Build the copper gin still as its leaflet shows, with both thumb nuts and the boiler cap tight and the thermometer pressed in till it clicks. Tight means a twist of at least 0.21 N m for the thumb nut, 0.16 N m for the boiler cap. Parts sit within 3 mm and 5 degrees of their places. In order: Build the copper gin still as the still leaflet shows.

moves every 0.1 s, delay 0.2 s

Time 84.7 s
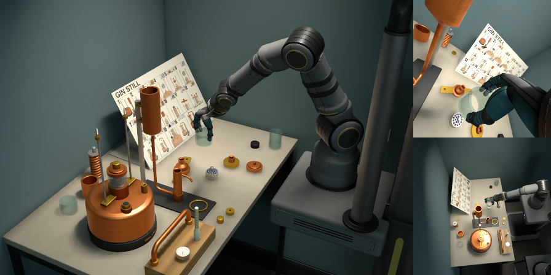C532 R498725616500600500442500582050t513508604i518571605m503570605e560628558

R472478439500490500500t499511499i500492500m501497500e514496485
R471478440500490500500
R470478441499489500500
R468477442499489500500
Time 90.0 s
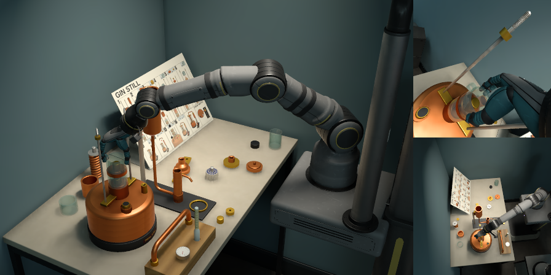C532 R437712562501600501404501528052t513507605i518571605m503571605e538646552

R504470501500489501500t500494500i500506500m500506500
R509470500500486500500t500490500i500511500m500511500
R522475497500483500500t500486499i500513499m500515500
R534480495499481500500
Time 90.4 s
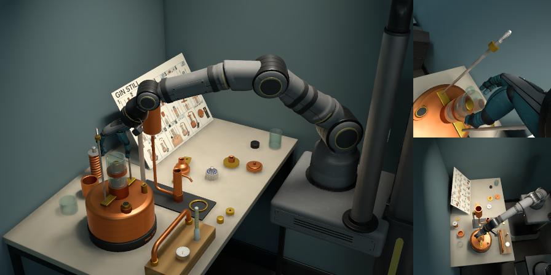C532 R437705562500600501402500521061t513503605i518577606m503576605e540644554

R542487497499482500500i499505499
R546494501500484499500t500498499
R549504512500486499500
R552511522500486499500
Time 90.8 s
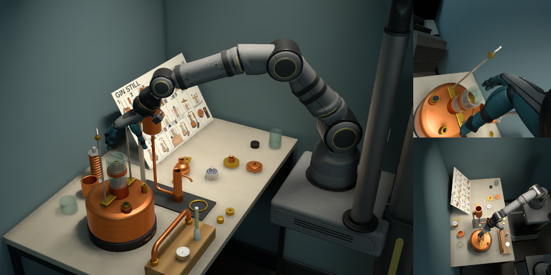C532 R446699561500600501400500503081t513491604i518588605m503589605e549635559

R553518533499487499500t500499500
R552522539499488499500
R549525544500489499500
R547527546500490499500
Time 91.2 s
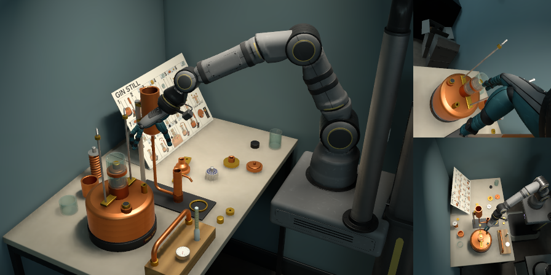C532 R462702566500600501401500486081t513490603i518589604m503589605e561627565

R546528548500490500500
R545528549500491500500
R543528549500491500500
R542529549500491499500
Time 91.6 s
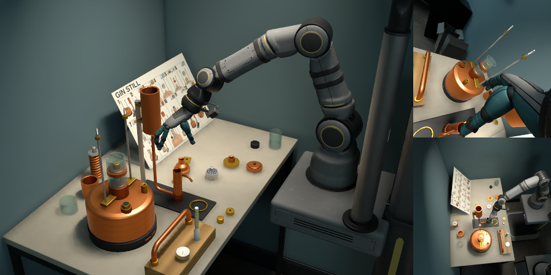C532 R480712582500600501404500473081t513489603i517589604m503589605e569625571

R542529549500491499500
R543530549500492499500e500507523
R543529548500493500500e500509524
R544530547500494500500e500510526
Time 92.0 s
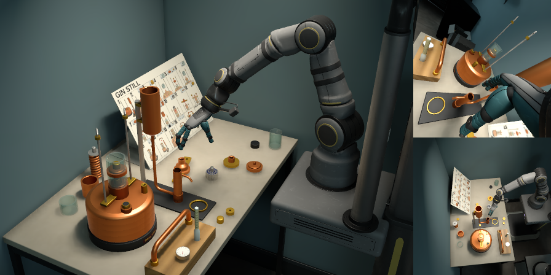C532 R494721598500600500407500464081t513489603i517589604m503589605e571626578

R544530547500494500500
R545530546500495499500
R545530545500496499500
R547531543
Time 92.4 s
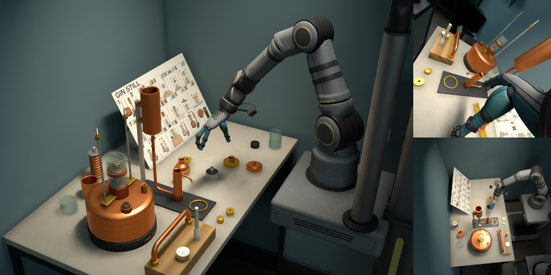C532 R509731613500600500410500457081t513489603i517589604m503589605e571629587

R548532541
R549533538500501500500
R549536535500503500500
R547539531500503500500
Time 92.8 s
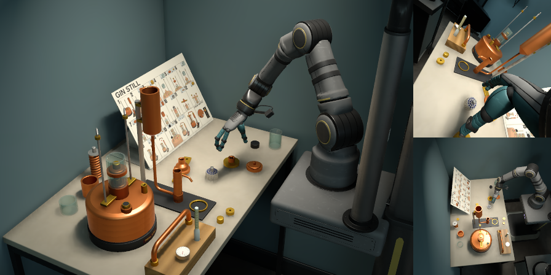C532 R525741627500600500411500455081t513489603i517589604m503589605e573634597

R541543526
R532545520
R520539513
R511531507
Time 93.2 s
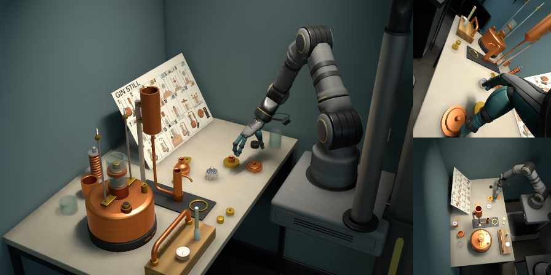C532 R540755637500600499410500457081t513489603i517589604m503589605e577643608

R505519503
R502512501
hold
R499502500500499500500
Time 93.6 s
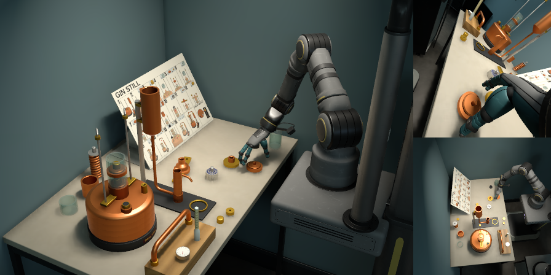C532 R544765639500600499410500457081t513489603i517589604m503589605e579651614

hold
hold
R500500500
hold
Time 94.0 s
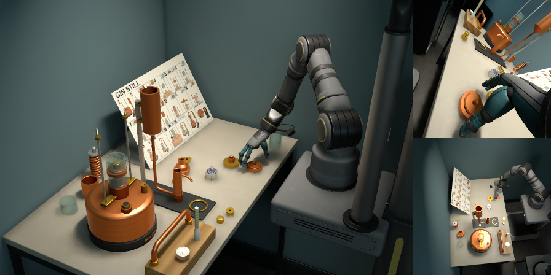C532 R544766639500600500410500457081t513489603i517589604m503589605e579652615

hold
hold
hold
R499500499
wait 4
R499511500t500505501i500495501m500495500
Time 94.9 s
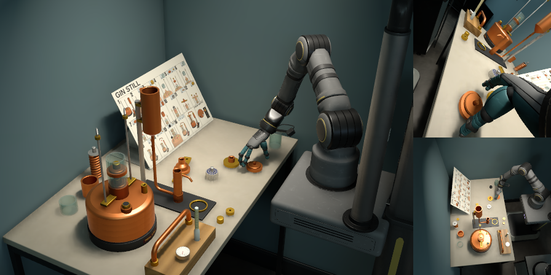C532 R544766639500600500410500457081t513489603i517589604m503589605e579652615

R499520500t500511501i500489501m500489500
R499520499t500511501i500488501m500488500
Rt500513500i500489500m500488500
Rt500512500i500489500m500488500
Rt500511500i500490500m500489500
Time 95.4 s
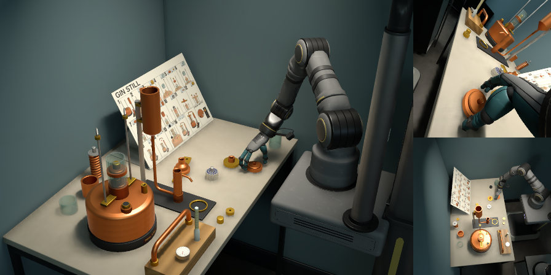C532 R544770639500600499410500456068t513499605i517579606m503580605e579656617

Rt500503500i500499500m500500499
Rt500507500i500499500m500501500
Rt500512500i500497500m500500499
Rt500511500i500495500m500498500
Rt501511499i500492499m500495499
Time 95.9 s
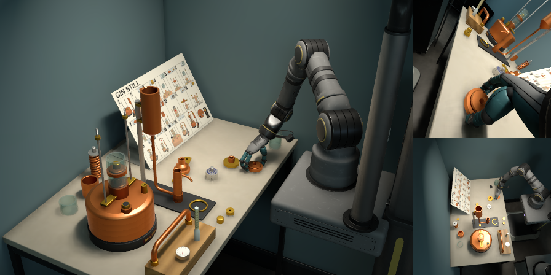C532 R544771639500600500410500457054t513506605i517572606m503573605e579656617

hold
R499493501500502500500
R500481501500504500500i500493500
R499468499500507500500
R497460497500509500500e500467478
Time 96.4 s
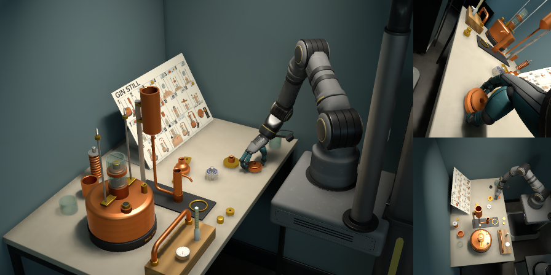C532 R543770639500600500410500457052t513507604i518571605m503572605e579656617

R491456490500509500500
R481454481500509500500
R472454472500507500500
R465455465500506500500
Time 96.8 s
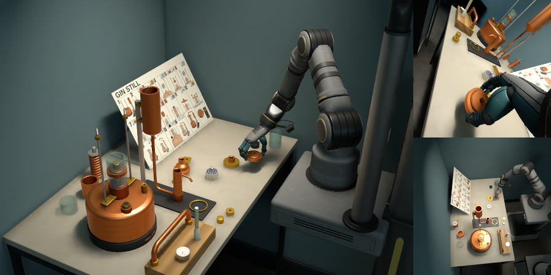C532 R542758637500600500406500466052t513507604i518572605m503572605e579646611

R461457460499504500500
R460459458499503500500
R459461457499503500500
R458462456
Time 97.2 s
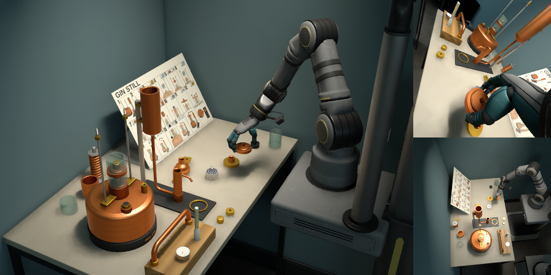C532 R530743626500600500404500473052t513507604i518572605m503572605e578634598

R457463455500502500500
R456464455500502500500
R456465455500502500500
R456466455499502500500
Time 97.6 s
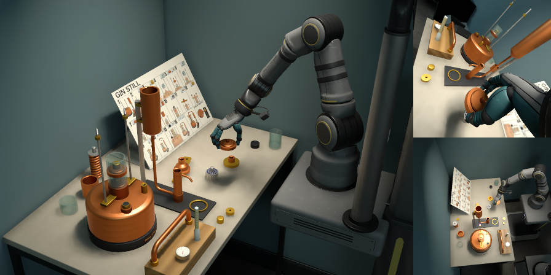C532 R516730612501600500403501475052t513507604i518572605m503572605e577626584

R455467455499503500500
R454468454499503501500
R454469454500503501500
R454470454500503501500
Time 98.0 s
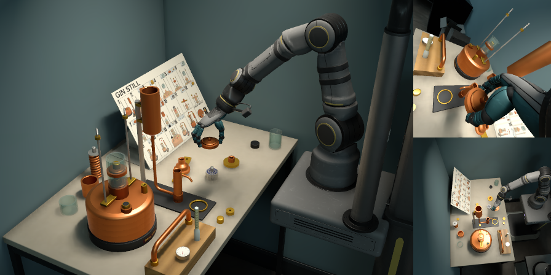C532 R501720597501600500402501478052t513507604i518572605m503572605e577623574

R453471454500503501500
R452473454500504501500
R450475454499505500500
R449476455499506500500
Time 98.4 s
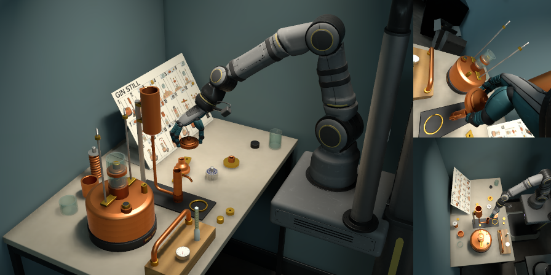C532 R486710582501600500402501481052t513507604i518572605m503572605e575623569

R446478458499508500500
R443480461500510501500
R441484469500513501500
R441490478500515501500
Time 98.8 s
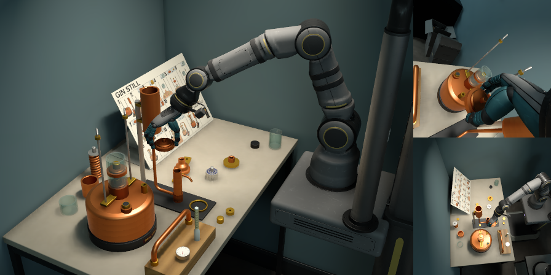C532 R471703569501600500401501487052t513507604i518572605m503572605e567625567

R443496489500518501500
R445502498500520501500
R453506503500520501500
R465509505500516501500
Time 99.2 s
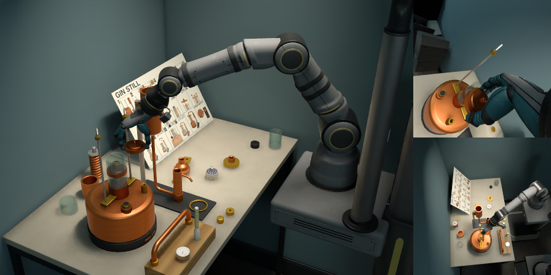C532 R449699560501600499400501505052t513507604i518572605m503572605e553632562

R479509504500511501500
R489507504500507501500
hold
R498501502
